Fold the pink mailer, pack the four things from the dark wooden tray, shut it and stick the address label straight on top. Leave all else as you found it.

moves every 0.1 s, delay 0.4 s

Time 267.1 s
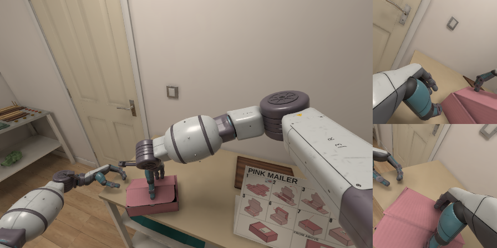C532 R468653360504597478504522597105t521490653i530613654m505618654e572552342 L412672381588542479477500403037t521471653i530413654m506414654e375626259

R501504502503500501500
R500504502502500501500t499510502i500496500m500499500
R500504503502500500500t499508501i500497500m500498500
R500504502503500500500t499507501
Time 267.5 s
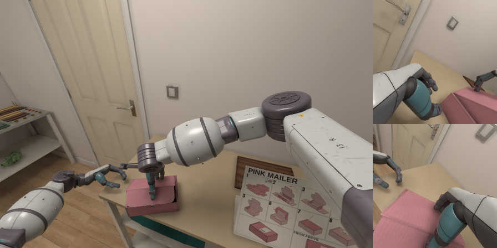C532 R468654361502598483503517598103t522488652i530610654m506613654e574552342 L412672381588542479477500403037t521471653i530413654m506414654e375626259

R500504501503500500500t499506501m500498501
R500504500502500501500t499507501i500497501m500497501
Rt500508501i500497500
R501503500501500500500t500509501i500496500
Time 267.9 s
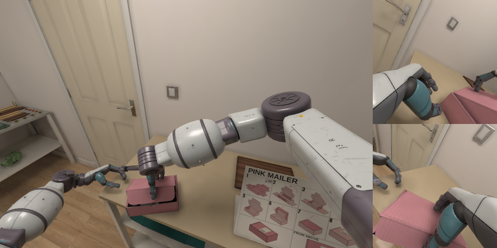C532 R468654362501599486503514599093t522495654i530604654m505611654e574553342 L412672381588542479477500403037t521471653i530413654m506414654e375626259

Rt500509501m501497500
Rt499510501i500496500m500496500
Rt499510501i500495500m500495500
Rt499511501
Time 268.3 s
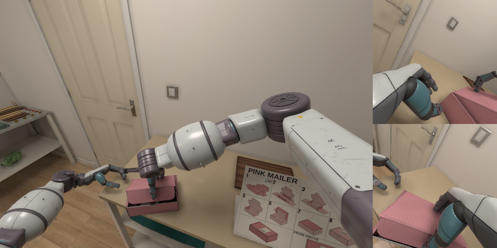C532 R468655362500599490503510599088t522498654i530601655m505610655e573553342 L412672381588542479477500403037t521471653i530413654m506414654e375626259

Rt499511501i500494500m500494500
Rt499512500i500493499
Rt499513500i500492499m500493499
R500503500t499513500i500492499
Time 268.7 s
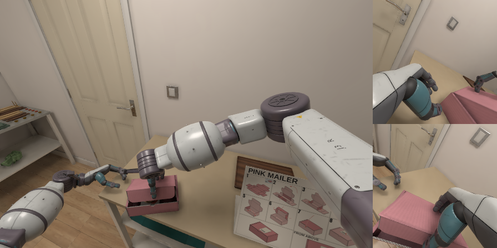C532 R468655362501600490503510599084t523501654i530601655m506610655e573553342 L412672381588542479477500403037t521471653i530413654m506414654e375626259

Rt499514500i499490499m500491499
R500503500498500500500
Rt499507500i500493500m500494500
Rt499502500i500496500m500495500
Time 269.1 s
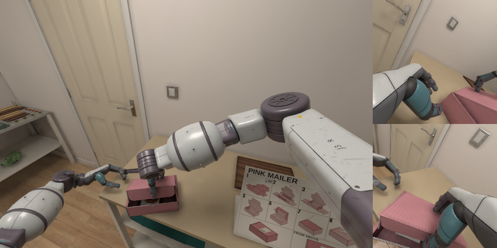C532 R468655362501600491503509600078t523505654i530599654m506608654e573553342 L412672381588542479477500403037t521471653i530413654m506414654e375626259

Rt499500500i500498500m500497500
R501506498500500500500t499499500i500499500
R501508497503500501500t499499500i501500500
R501510495505500501500i500501500m500498500
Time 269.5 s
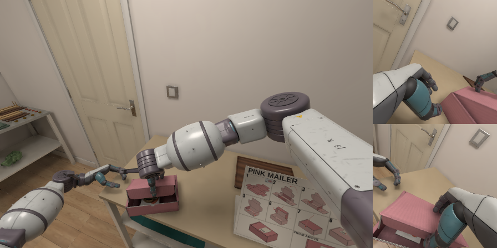C532 R468654363501600491503509600076t523506654i530598654m505606654e573553342 L412672381588542479477500403037t521471653i530413654m506414654e375626259

R501510495506500501500t499501500e496505500
R501510495506500501500
R501510496506501501500
R501509497505501501500
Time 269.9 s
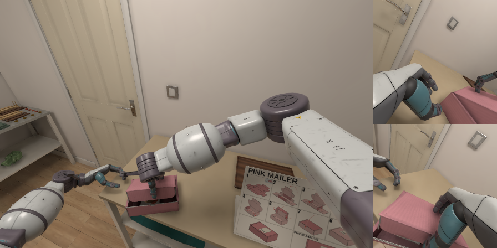C532 R468656362500600495503505600081t522501654i530598654m506606654e573554342 L412672381588542479477500403037t521471653i530413654m506414654e375626259

R501507498503500501500
R501506499501500501500t500505500i500499500
hold
hold
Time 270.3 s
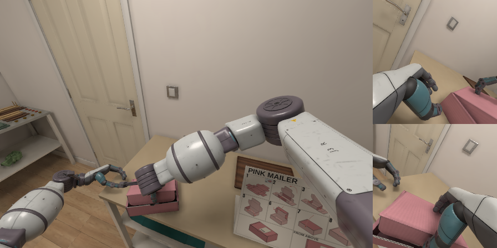C532 R468658361499600507503493600084t521499653i530599654m506607654e571557342 L412672381588542479477500403037t521471653i530413654m506414654e375626259

Rt500504500
Rt500503501i500500501
R501505499498500500500i500502501m500499501
R501506498496500500500t500501501i500510501m500505501
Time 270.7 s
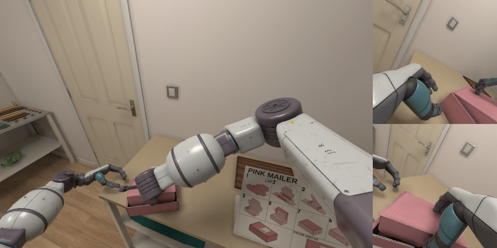C532 R468659360498600510503490599084t522499653i530599654m506607654e571557342 L412672381588542479477500403037t521471653i530413654m506414654e375626259

R501507497495501500500t500499500i500517500m500510501
R501506497495501500500i500517499m500511500
R501507497495500500500i500510499m500510500
R501506498495500500500m500506500
R501506498495500500500
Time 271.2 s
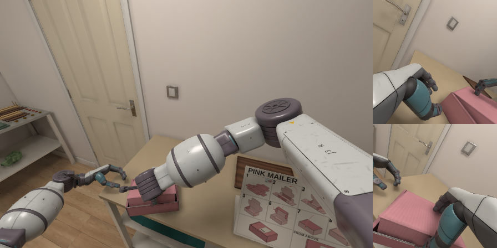C532 R468660360499600508503492600089t521498653i530605656m506609654e571558342 L412672381588542479477500403037t521471653i530413654m506414654e375626260

R500506498495500500500m500502501
R500506499495500500500e500499500
R500506500495500500500m500500501
R500505502495500500500m500499501
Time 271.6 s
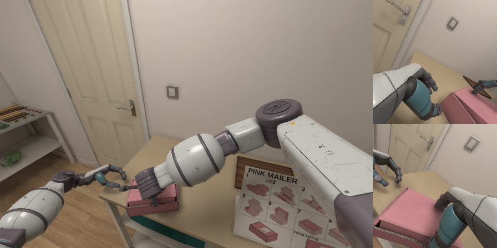C532 R469661358499600503503497600102t521497653i530619655m506620654e572558342 L412672381588542479477500403037t521471653i530413654m506414654e375626259

R500506501495500500500m500499501
R501506501495500500500m500498501
R500507501495500500500m500498501
R500508501m500497501
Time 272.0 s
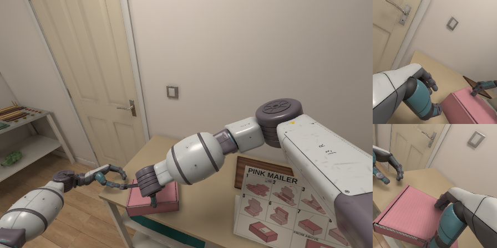C532 R469662357500600498503502600103t521497653i530619655m506622654e571558342 L412672381588542480477500403037t521471653i530413654m506414654e375626259

R500509500496500500500
hold
Rm500498502
R501508499t500501500m500497502 Lt500499500i500499500
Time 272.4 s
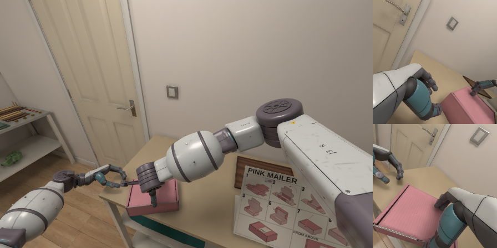C532 R468663358501600494503506600102t521497653i530619655m506620654e572558342 L412672381588542479477500403037t521471653i530413654m506414654e375627260

R503495500t500505500i500496500m500494501 L500494501t500497500i500502500m500503500
R506474501497501500500t500508500i500493500m500491501e511481500 L500485501t501496500i500501500m500501500
R507454504499503500500t500510500i500490500m500489500e513469499 L501479499504502502500t501490498i500506499m500502499
R507445505502503500500t500510500i500490500m500490500e512465498 L505481494510505506500t500499500i500501500m500501500
R507447505503504500500t500511500i500489500m500490500e510467497 L507487489513506508500t500498500
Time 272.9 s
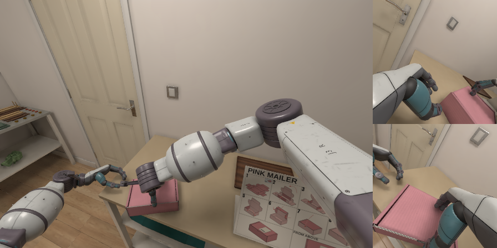C532 R468663358501600495503505600102t521497653i530618655m506620654e571558342 L412672381588542479477500403037t521470653i530413654m506414654e375627260

R508450506504504499500t500511500i500489500m500489500e508469497 L507489488514507508500t500494499i500503500m500502500
R507448508505504499500t500510500i500489500m500489500e507468496 L507488489515507508500t500502500i500499500m500499500
R507449508505504499500t500510500i500489500m500489500e506469496 L507489489515507508500t500505501i500500501m500500501
R507449507505504499500t500509500i500489500m500489500e506470495 L507489489515507508500
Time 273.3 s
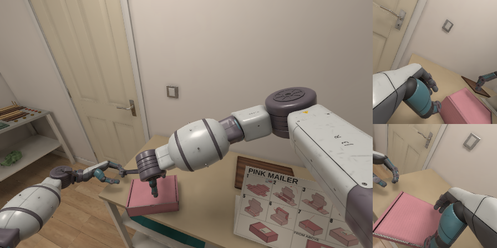C532 R471647359500600495506505600080t522508653i530608655m506608655e576548341 L412665380586547480474506404027t522463652i530417654m506416654e372625256

R506448506505504499500t500509500i500495500m500494500e505470494 L508488488514507508500
R506455506504504499500t500502500i500496500m500496500e503473494 L508488488514507508500t500501500
R505466505503503499500t500502500 L508490487514508508500
R503481503502502499500i500498500m500498500 L507491487514508508500
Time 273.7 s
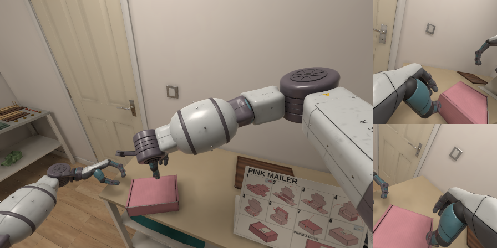C532 R475625362501600502512498599053t522521653i530594655m506594655e580534340 L415660375577562484463522410028t522465653i530416654m506416654e368624250

Rt500506499i500495499m500497499 L507488489515507508500
Rt499500500i500499500m500500499 L508490488515507508500
Rt500501500i500501500m500501500 L508491487514507508500
L507490486514507508500
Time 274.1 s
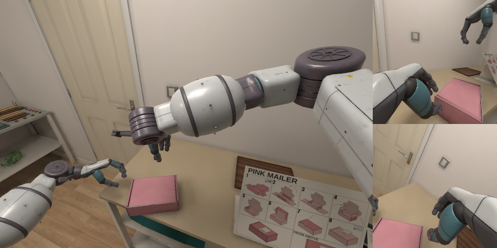C532 R477606365501600508517492598040t522527653i530587655m506587655e583524338 L418656371567574491450534420031t521468653i530416655m506416655e365624245

L507490486514507508500
R500500500 L508491486514508508500
L508492486514508508500e493495487
L506493488513506507500
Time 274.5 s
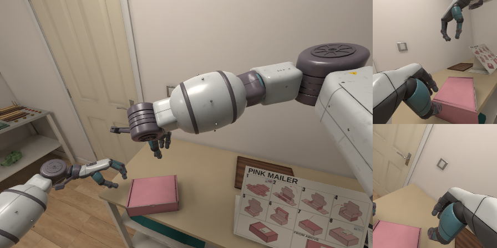C532 R477604365502600509518491598036t521529653i530585654m506586654e583523337 L421652366556583502438543435031t521468653i530416655m506416655e362623239

L505495491510505505500
L503498494506503503500
L501499498
hold
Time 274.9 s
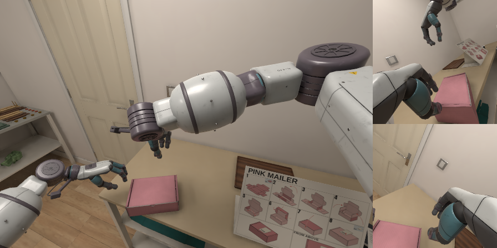C532 R477604365502600509518491598037t521529653i530587654m506587655e583523337 L424648361546588515426547452031t521468653i530416655m506416655e360622233

hold
hold
hold
hold
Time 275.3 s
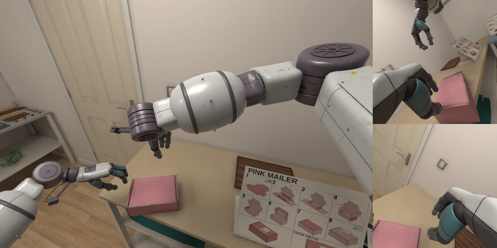C532 R477604366502600509518491598037t521529653i530587654m506587655e582523337 L425647358541588522421547460031t521468653i530416655m506416655e358621230

R501499498
L500500499
R501499499
hold
hold
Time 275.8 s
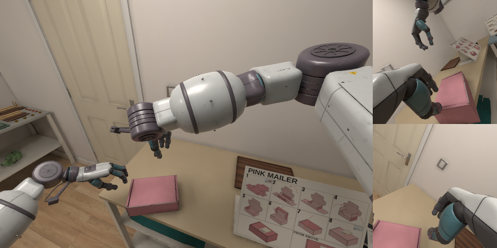C532 R477604366502600509518491598037t521529653i530587654m506587655e582523337 L425647358542588522422547460031t521468653i530416655m506416655e358621230

hold
B498500498
B488500492
R500500499 B474500482
B459501472
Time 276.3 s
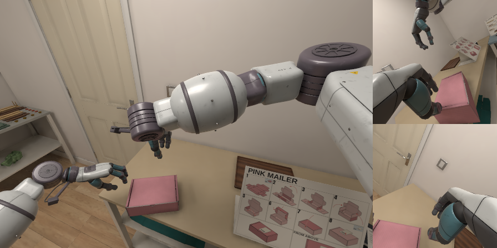C532 R478604365502600509518491598037t521529653i530587654m506587655e583522337 L425647358542588522422547460031t521468653i530416655m506416655e358621230

B447501465
B441502461
B440502460
B445502462
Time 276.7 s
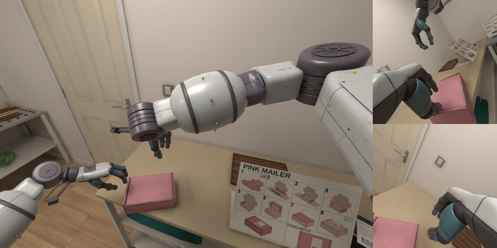C532 R478604364503600508518491598037t521529653i530587654m506587655e582522338 L425647357542588521422547459031t521468653i530416655m506416655e359621228

B454501468
B467501476
B482500487
hold
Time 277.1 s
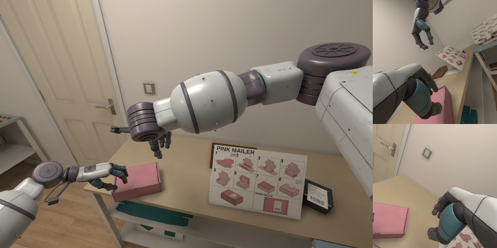C532 R478603365502600509518490598037t521529653i530587654m506587655e582523338 L425646359542588522421547460031t521468653i530416655m506416655e358621231

hold
hold
hold
hold
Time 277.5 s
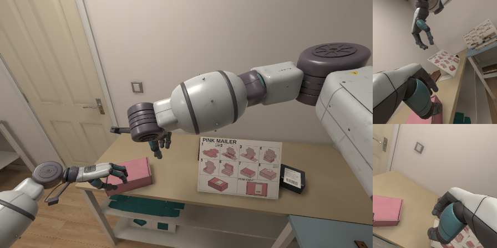C532 R478603365502599510518490598037t521529653i530587654m506587655e582523339 L425646359541588522421547460031t521468653i530416655m506416655e358621232

hold
hold
hold
hold
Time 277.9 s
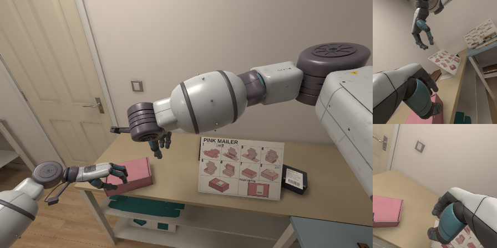C532 R478604365502600509518491598037t521529653i530587654m506587655e583522337 L425647358542588522422547460031t521468653i530416655m506416655e358621230

hold
R522504498503501499500 L483500509500497500500
R545509497505503498500e534502491 L466500519500495500500
R557512497506504498500e542503488 L458500524500494500500
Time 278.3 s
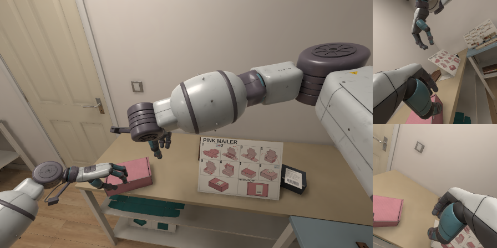C532 R478604365502600509518491598037t521529653i530587654m506587655e583522337 L425647358542588522422547460031t521468653i530416655m506416655e358621230

R556512498506504498500e541502486 L459500525500494500500
R554513497506503497500e540506486 L458501525500493501500
R553511497507503497500e540506484 L457500525500493501500
R554513497506504497500e540508482 L458501524500494501500
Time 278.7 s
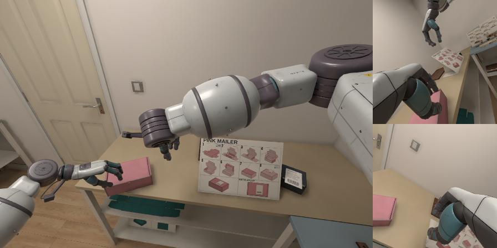C532 R490606365504599514520486597037t521529653i530587654m506587655e590523336 L416647364541588524424547456031t521468653i530416655m506416655e359621232

R554511498506504497500e540508480 L460499524500494501500
R554511498506504497500e539508478 L467499519500495501500
R555514497506504497500e540511476 L477503513500496501500
R554511497507504498500e540511473 L488499508
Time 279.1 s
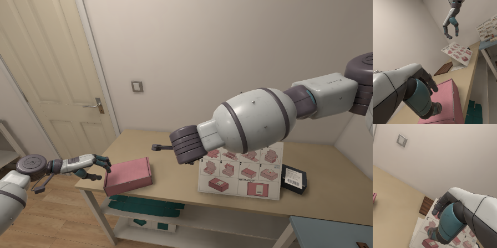C532 R513611363508597523524476594037t521529653i530587654m506587655e608525329 L397647373539588527428547449031t521468653i530416655m506416655e358619237

R554512496506504498500 L496500502
R554513497506504497500e544527466
R553511498506503497500e547536458 L500499500500499500500
R554513497506503497500e544536454
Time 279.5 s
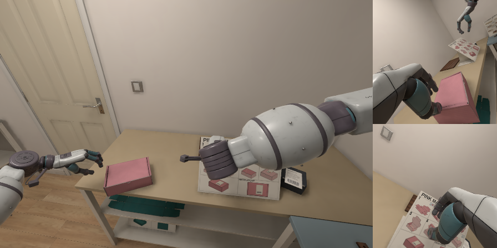C532 R536616363513594531528466590037t521529653i530587654m506587655e625529319 L385647381537588530431547445031t521468653i530416655m506416655e359617243

R555513497507504498500e541533450
R554512497507504498500e538527448
R554512498507503497500e534523446
R554512498507503497500
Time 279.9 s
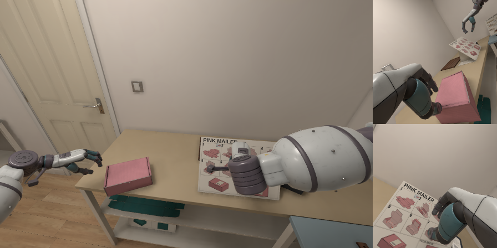C532 R559620362518591538531458585037t521529653i530587654m506587655e644539304 L384647381537588530432547444031t521468653i530416655m506416655e359617243

R555513497507504498500
R554513498507504498500
R554513498507503498500
R553515498507503498500
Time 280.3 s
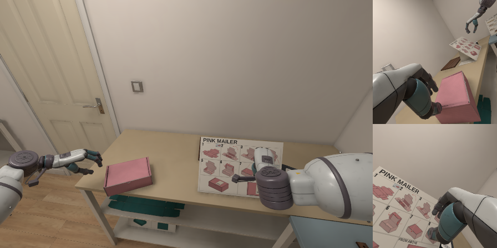C532 R582626362523586546534449579037t521529653i530587654m506587655e661551283 L384647381537588530432547444031t521468653i530416655m506416655e359617243

R552517499507504498500
R550523501507504497500
R547529504507504497500
R540536507506504497500
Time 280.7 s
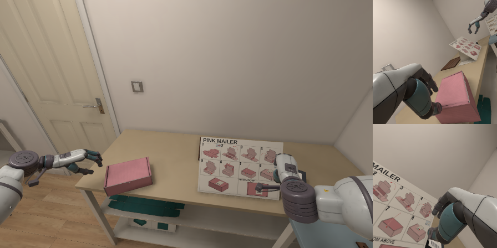C532 R606631361528580552536440572037t521529653i530587654m506587655e670555262 L384647381537588530432547444031t521468653i530416655m506416655e359617243

R533540509506504496500
R524536509505503497500
R516526506503502498500
R508513503
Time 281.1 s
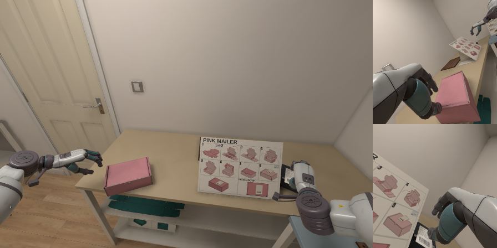C532 R627641362534574558538432563037t521529653i530587654m506587655e673556253 L384647381536588530432547444031t521468653i530416655m506416655e359617244

hold
hold
hold
R502515502e496510507
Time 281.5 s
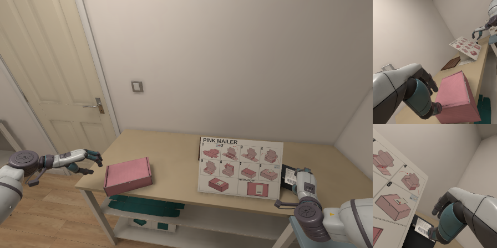C532 R636654365539569561537427558037t521529653i530587654m506587655e670560261 L384647381536588530432547444031t521468653i530416655m506416655e359617243

R504529505e494516512
R509531511
R513519519
R512509519
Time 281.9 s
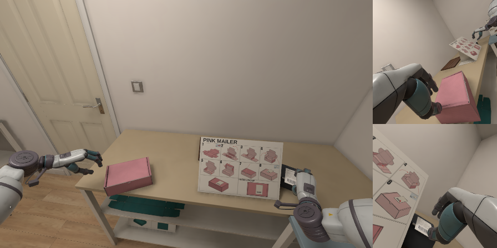C532 R637656366540568561537427557037t521529653i530587654m506587655e669562263 L384647382537588530432547444031t521468653i530416655m506416655e359617244

R510502515
R505498509
R502499503
hold
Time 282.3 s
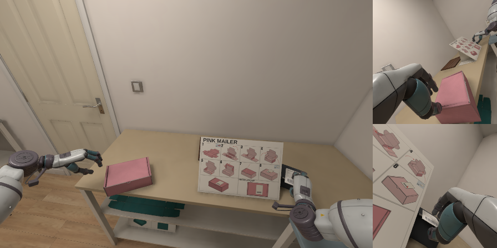C532 R641666372540569561537427558037t521529653i530587654m506587655e666566268 L384647381536588530432547444031t521468653i530416655m506416655e359617243

hold
R500500499t500501500i500499500m500498500
R499499499t500504500i500495500m500495500
R499499498m500495500
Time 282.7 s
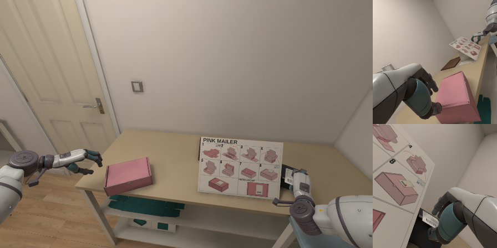C532 R643666374539569561537427558037t521529653i530587654m506587655e666566269 L384647381537588530432547444031t521468653i530416655m506416655e359617243

R499500498t500504500i500495500m500495500
R499500498t500504500i500495500m500495500
R498500499i500495500m500495500
R499500499t500504500i500495500m500495500
